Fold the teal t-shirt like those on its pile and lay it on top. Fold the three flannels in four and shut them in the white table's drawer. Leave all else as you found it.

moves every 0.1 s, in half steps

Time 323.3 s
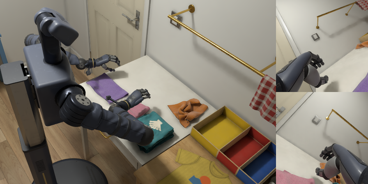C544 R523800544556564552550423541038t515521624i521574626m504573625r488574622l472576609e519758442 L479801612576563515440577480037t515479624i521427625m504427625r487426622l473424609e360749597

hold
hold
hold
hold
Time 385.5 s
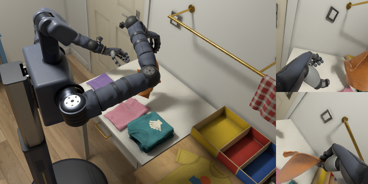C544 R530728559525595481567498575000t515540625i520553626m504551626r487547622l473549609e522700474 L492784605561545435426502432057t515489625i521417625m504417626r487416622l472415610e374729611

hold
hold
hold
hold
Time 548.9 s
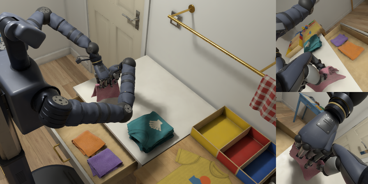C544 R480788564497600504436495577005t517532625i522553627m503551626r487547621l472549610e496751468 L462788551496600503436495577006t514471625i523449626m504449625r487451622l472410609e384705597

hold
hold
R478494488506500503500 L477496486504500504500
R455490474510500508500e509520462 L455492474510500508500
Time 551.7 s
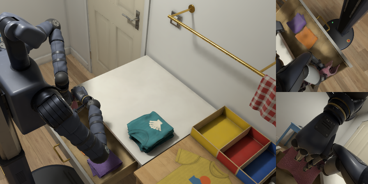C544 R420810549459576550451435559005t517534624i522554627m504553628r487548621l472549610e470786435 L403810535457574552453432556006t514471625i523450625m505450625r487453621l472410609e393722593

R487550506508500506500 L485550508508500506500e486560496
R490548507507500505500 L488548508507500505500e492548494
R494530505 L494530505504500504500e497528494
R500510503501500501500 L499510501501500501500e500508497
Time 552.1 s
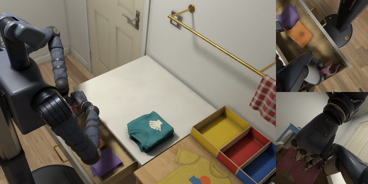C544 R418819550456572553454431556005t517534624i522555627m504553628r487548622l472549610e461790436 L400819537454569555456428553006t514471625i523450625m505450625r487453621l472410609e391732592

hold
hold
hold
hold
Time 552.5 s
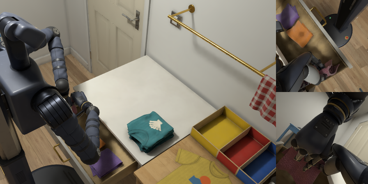C544 R418819550455572553454431556005t517534624i522555627m504553628r487548622l472549610e460790436 L400819537454569555455428553006t514471625i523450625m505450625r487453621l472410609e391732592

hold
hold
hold
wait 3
R500502500 L500502500
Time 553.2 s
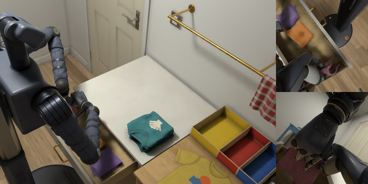C544 R418819550455572553454431556005t517534624i522555627m504553628r487548622l472549610e460790436 L400819537454570555455428553006t514471625i523450625m505450625r487453621l472410609e391732592

R500514500 L501512499e489520499
R499524501 L501524499e482536498
R499526501 L500526500e486530496
R499524499 L501522499
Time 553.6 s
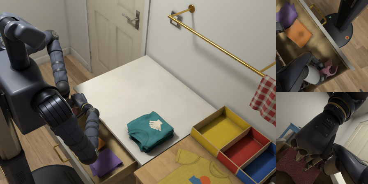C544 R418824551456572553454431556005t517534624i522555627m504553628r487548622l472549610e458791437 L401824537454569555455428553006t514471625i523450625m505450625r487453621l472410609e388737591

R502518493 L505516493
R505514490 L506512489
R509510489500500497500 L509510486
R511508485 L511510485
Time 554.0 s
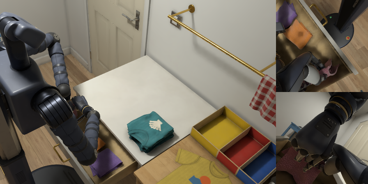C544 R419827549456573553453431556005t517534624i522555627m504553628r487548622l472549610e457791436 L402827535454569555455428553006t514471625i523450625m505450625r487453621l472410609e390740590

R514508482 L511508482
R514510479 L512508481
R514512479499500499500 L514512479
R515516481496500498500 L514516479
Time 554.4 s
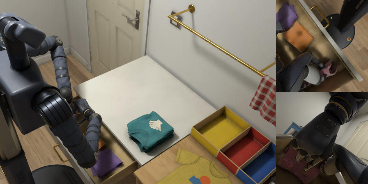C544 R422829544457573552453432556005t517534624i522555627m504553628r487548622l472549610e457791432 L405829530454569555455428553006t514471625i523450625m505450625r487453621l472410609e394743586

R517520480 L517520480
R517522480499500499500 L517522480
R515522478499500499500 L517522477
R517524477497500497500 L517524477
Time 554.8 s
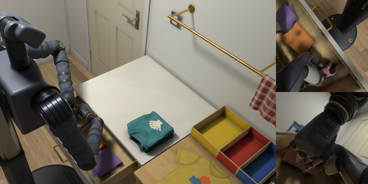C544 R425834540458575551452434557005t517534624i522554627m504553628r487548622l472549610e458791429 L409834526454569555455428553006t514471625i523450625m505450625r487453621l472410609e399748582

R518528475497500497500e509498486 L515528475
R518530475497500497500 L517530474
R517530477497500497500 L517530477
R514528479496500498500 L515528478
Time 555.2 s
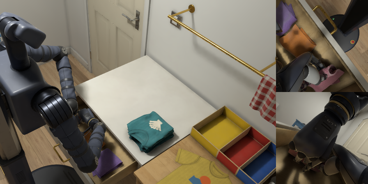C544 R429840534459577549451436559005t517534624i522554627m504553628r487548622l472549610e459790426 L412841521454569555456428553006t514471625i523450625m505450625r487453621l472410609e402753576

R512526484496500498500 L512526481
R511522485 L511522485
R509518486 L508518488
R508518488499500499500 L508516490
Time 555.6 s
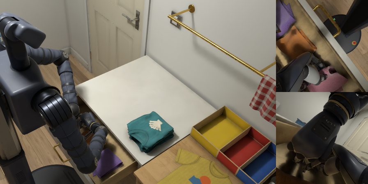C544 R432845531460578548450437560005t517534625i522554627m504553628r487548621l472549610e458791425 L415845517454569555455428553006t514471625i523450625m505450625r487453621l472410609e404757572

R506514492 L506514492e492518491
R503512494499500499500 L505510493e485522495
L500506497
hold
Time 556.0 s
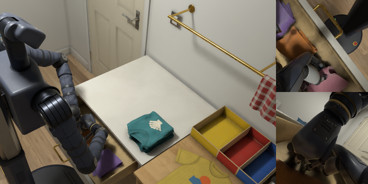C544 R432847530461578548450438560005t517534625i522554627m504553628r487548621l472549610e458791425 L416847516454570555455428553006t514471625i523450625m505450625r487453621l472411609e403760570

hold
R503500500t500523492 L499500501m500505498l501500500
R503498500t500516495i498489496m500496496r500505501l499504500 L499498501499500501500t502483495i498505498m500500499r500496500l500504501
R501496501499500499500t499503498i499503499m500508499r500515501l498514501 L499496501497500500500t501494498i498492500m500490500r500486501l500511501
Rt498493500i499506498m500514498r500517500l499521501 L500494500t501502499i499483501m500485500r500484501l501514500
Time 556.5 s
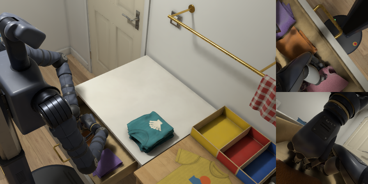C544 R432847530461579547449439561008t516534624i522556627m504556627r487554622l471555610e458791424 L415847516454570554455429554009t514470624i522447626m504446625r487448621l472417610e402760571

R500496500t498491500i499514499m500512498l501515500 Lt501504500i499484499m500486500r499485500l502512499
R500494500t499491500i500512498m500509498r500508499l502507499 L501496499499500499500t501506500i499488498m500490500r500490500l500507499
R500494500499500499500t500496500i500508499m500503500l501502499 L501496499t500503500i499496499m500496500
R500494500t500499500i500501500 L500496500t500501500i499500500r501498500
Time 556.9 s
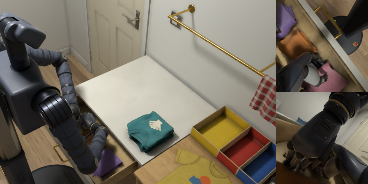C544 R433846530461579547449439561030t515524624i521570625m504569625r487568621l472570610e459790424 L416846516455571554454430555029t515475624i521430625m504431625r487432622l472429609e402760572

Rt500501500i500498500 L500496500m500501500
R501496499t500506499i500501500r500497500l500497500 L501496499499500499500i500501500
R503496494497498500500t501510498i500499499m500499499 L502496496
R506496492496500498500t501512498i500497500m500498499 L505496493497500500500
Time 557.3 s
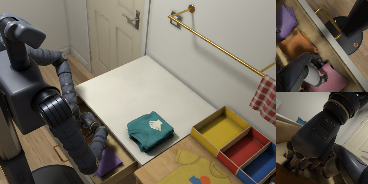C544 R433845530461580546449440561025t515529623i521569625m504568625r487566621l472568610e460790423 L416845516455572553454430555028t515475624i521432625m504432625r488431622l472429609e402759572

R509496489497500497500 L511496488496500498500
R512496486t500504499i500498500m500498500r500499500l500499500 L513496485
R515496484499500499500t499500500r500498500l500498500 L514496482497500497500
R515494481496500498500t499498501 L514494482497500497500e496512490
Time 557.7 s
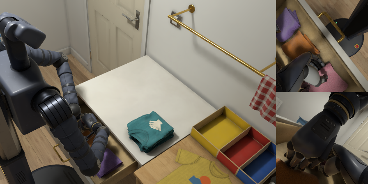C544 R436844527463581545448442562015t516536622i521566625m504566625r487564621l472566610e462789420 L418844513456574552453432557028t515475624i521432625m504432625r488432622l472429609e403760571

R514486482494500497500t499497501i500501500r500498500 L515486481495500494500e483516496
R515480484493500493500t500497501l500499500 L514478482490500492500e486508505
R513472485492500491500 L513472485489500491500
R512466486490500492500 L512466489489500491500
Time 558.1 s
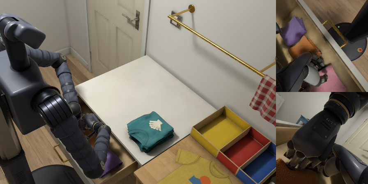C544 R439840523467585540445448565019t515533624i521567625m504566625r487563621l472565610e468786416 L422840509460579547450438561028t515475624i521432625m504432625r488432622l472429609e401761571

R509462492490500492500t500499500i500501500e544472489 L510462493489500491500
R506460497490500492500 L506460497489500491500
R504456499490500492500t500494501i500500501m500502501r500506500l500506500 L503458500488500489500
R503454500489500491500i500500501 L503454500488500489500
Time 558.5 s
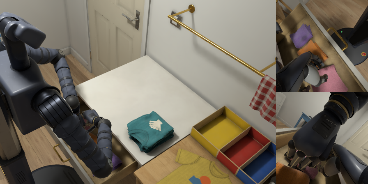C544 R441832522472590534442456569022t515531624i521568625m504566625r487564621l472566610e477780414 L424832507467585540445448566028t515475624i521432625m504432625r488432622l472429609e398757576

R501452501489500491500 L503450503488500489500
R504448502488500492500 L503448503486500491500
R503444503488500492500 L503446503488500492500
R503446503490500492500 L503446503489500491500
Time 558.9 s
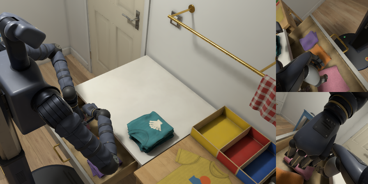C544 R442822522478594527440465572026t515527625i521568626m504568626r487568621l472571610e483776416 L424822508472591532442457570028t515475624i521432625m504432625r488432622l472429609e393752582

R501466501 L501466501
R501488501499500499500
hold
hold
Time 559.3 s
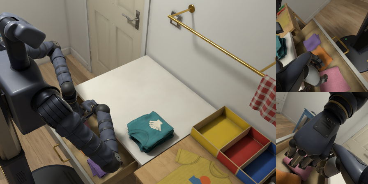C544 R442816522481595524439469573026t515527625i521568626m504568626r487568621l472571610e485775418 L425816508476593529441462571028t515475624i521432625m504432625r488432622l472429609e391750584

hold
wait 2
R497500500
hold
hold
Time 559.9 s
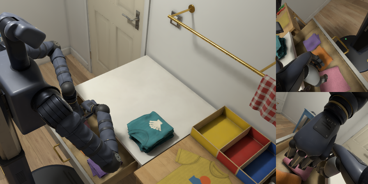C544 R442816522480595524439469573026t515527625i521568626m504568626r487568621l472571610e485775418 L425816508475592529441462571028t515475624i521432625m504432625r488432622l472429609e391751584

hold
Re489508499
Re463526495
Re442540496
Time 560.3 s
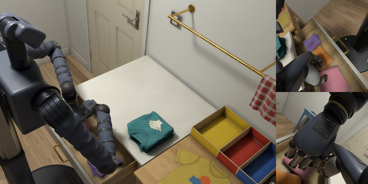C544 R442816522480595524439469573026t515527625i521568626m504568626r487568621l472571610e481777417 L425816508475592529441462571028t515475624i521432625m504432625r488432622l472429609e391750584

Re432544497
Re428542501
Re425540506
Re422536512
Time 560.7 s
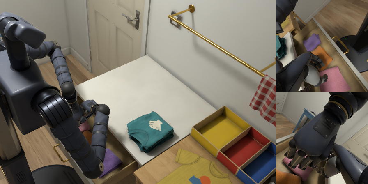C544 R442816522480595524439469573026t515527625i521568626m504568626r487568621l472571610e466787417 L425816508475592529441462571028t515475624i521432625m504432625r488432622l472429609e391751584

R500500500e418532517
Re418528523
R500500500e417524527
Re415520534
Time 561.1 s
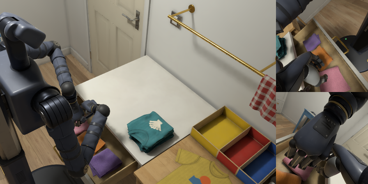C544 R442816522480595524439469573026t515526625i521568626m504568626r487568621l472571610e448793421 L425816508475592529441462571028t515475624i521432625m504432625r488432622l472429609e391751584

R508496488499506496500t500507500i500494500m500494500r500496500l500494500e437510511 L494498508497498497500t500508500i500492500m500491500r500491500l500492500
R525488462499518490500e485494454 L483496526493494490500t500517500i500483500m500483500r500487500l500483500
R533482441502526485500t500506500i500494500m500494500r500496500l501494499e507484413 L474494540492490483500t500523500i500477500m500478500r500481500l499478498
R532480434505528485500t500505500i500494500m500494500r500496500l501493499e489480407 L471492542491490481500t500520500i500481500m500481500r500483500l500483496
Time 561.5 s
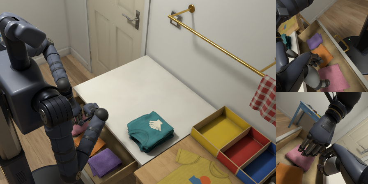C544 R448814513491596527448472581013t515533625i521561626m504561626r487564621l472564609e441792413 L421815514482596524434471569068t515494625i521411625m504412625r488414622l471408608e381749589

R527482435505528485500t500505500i500494500m500494500r500496500e466478418 L469492544492490483500r500486500
R524486435502528485500t500505500i500493500m500494500r500496500l500496500e453474421 L471494548492490483500
R520490436502530485500t500505500i500493500m500494500r500496500l500496500 L471496551492490483500l500497499
R516492437504530483500t499505499i500494499m500494499r500496500l500496500 L471494551492490483500
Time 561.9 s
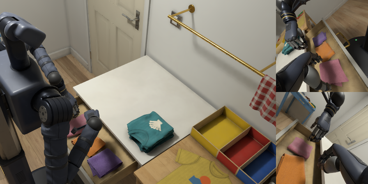C544 R453811501506595530461475589000t516539625i521554626m504554626r487559621l473558609e432787395 L416814523492598518427482566083t515502624i521404625m504404625r488404622l472406607e358743594

R512492438504528483500t500504499m500497499r500491500l500495500 L472492550492490483500
R509494438502528485500t501510497i499494498m500497499 L472494552492490483500
R504496442502530485500t501511496i499493497m500497498e408448451 L472494555491490481500
R500498446504530483500t500504499i500496499m500499500e397442464 L472494555491490481500
